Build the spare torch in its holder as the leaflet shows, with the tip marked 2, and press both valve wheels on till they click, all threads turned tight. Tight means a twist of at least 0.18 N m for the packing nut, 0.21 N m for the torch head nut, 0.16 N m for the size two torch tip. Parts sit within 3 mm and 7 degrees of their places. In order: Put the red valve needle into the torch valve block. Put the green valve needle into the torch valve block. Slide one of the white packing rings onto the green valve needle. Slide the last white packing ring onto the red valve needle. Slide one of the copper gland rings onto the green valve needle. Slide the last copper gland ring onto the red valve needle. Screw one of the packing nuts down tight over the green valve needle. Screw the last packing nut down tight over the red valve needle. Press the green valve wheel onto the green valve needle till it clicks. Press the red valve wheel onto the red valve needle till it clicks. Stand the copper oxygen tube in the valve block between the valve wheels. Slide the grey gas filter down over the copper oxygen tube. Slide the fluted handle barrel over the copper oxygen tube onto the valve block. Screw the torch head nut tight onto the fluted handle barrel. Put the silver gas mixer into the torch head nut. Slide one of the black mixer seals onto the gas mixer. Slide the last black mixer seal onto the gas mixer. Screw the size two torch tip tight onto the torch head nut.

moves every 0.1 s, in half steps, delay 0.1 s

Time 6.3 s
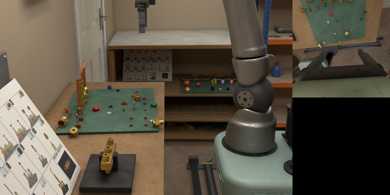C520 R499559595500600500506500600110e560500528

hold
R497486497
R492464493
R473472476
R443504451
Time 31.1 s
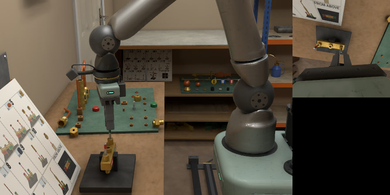C520 R475604483500600500479500598013e550501508

R500510500
R500508500
R498508501
R500510500
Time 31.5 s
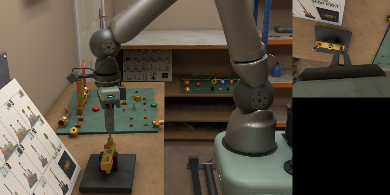C520 R475607484500600500479500598013e549501508

R500510500
R500510500
R500510500
R500510500
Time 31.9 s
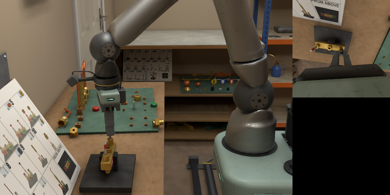C520 R475609484500600500479500598013e548502508

R501510502
R501510502
R500510500
hold
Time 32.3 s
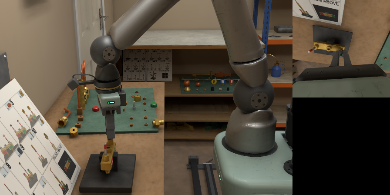C520 R475611484500600500479500598013e547502508

hold
hold
R498500501500500500510
R498500501500500500509
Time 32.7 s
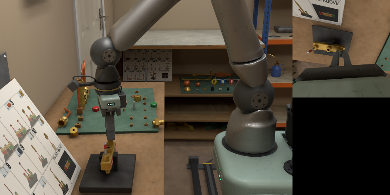C520 R475611484500600500479500598013e546502508

R500500500
hold
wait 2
R500478500
R498456501
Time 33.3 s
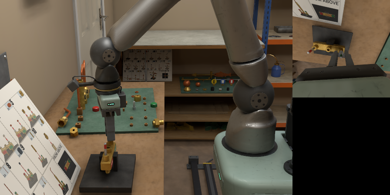C520 R475609484500600500479500598022e547502508

R499438506
R498432517
R494448556
R488472597500500500505
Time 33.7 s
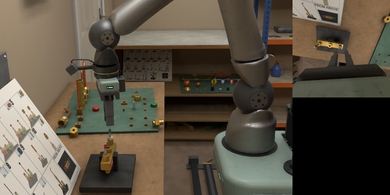C520 R475596489500600500479500598022e554500509

R486498617
R487514618
R486524619
R486524619
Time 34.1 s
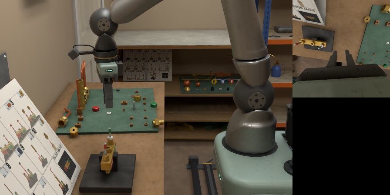C520 R472598516500600499479501598027e553500514

R487524618
R486526619
R486528619
R484530618
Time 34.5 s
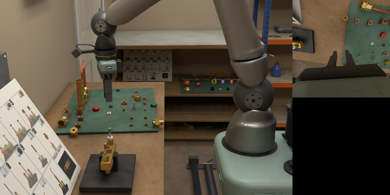C520 R470603539500600499479501598027e546503521

R486530617e463522550
R486534614
R489548604
R489562586
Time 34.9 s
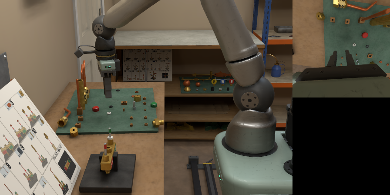C520 R467611564500600499479501598027e537509533

R494566553
R498560522
R499538506
R500518500
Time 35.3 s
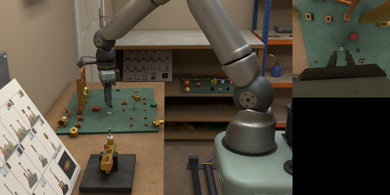C520 R466624574500600499479501598027e531514539

hold
hold
hold
R500510500
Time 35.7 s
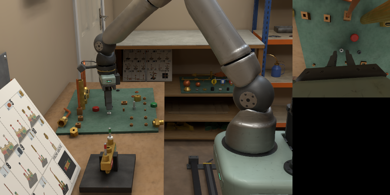C520 R466625574500600500479500598027e531514539

R501520502501500502500
R501526502
R500524500
R500518500
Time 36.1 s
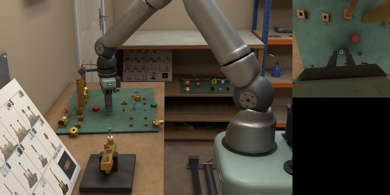C520 R466630574500600500479500598027e529516540

hold
R500502500
R500500500500500500473
R500500500
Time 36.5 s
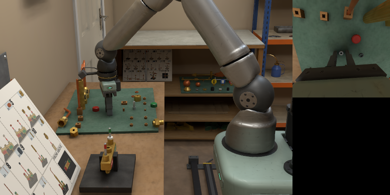C520 R466631574500600500479500598014e528516540

hold
hold
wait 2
R499480498
R499458493
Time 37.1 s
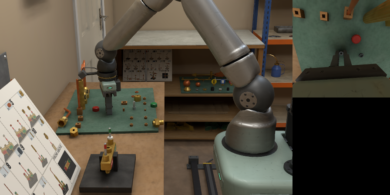C520 R466630574500600500479500598013e529515540

R503440469
R504432441
R505436411
R507450394
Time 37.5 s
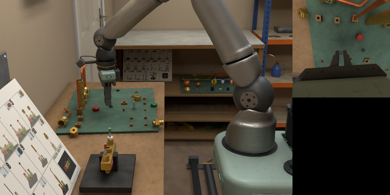C520 R467616562499600501479499598013e537508531

R508460386
R509464383
R509466383
R507468381
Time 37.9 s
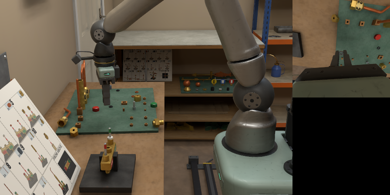C520 R468607536499600501479499598013e545503520

R507470381
R507470381
R509468380
R509468383
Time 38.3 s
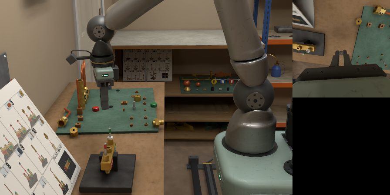C520 R470600507499600501479499598013e550501513

R509470383
R507472381
R507474381
R507478381
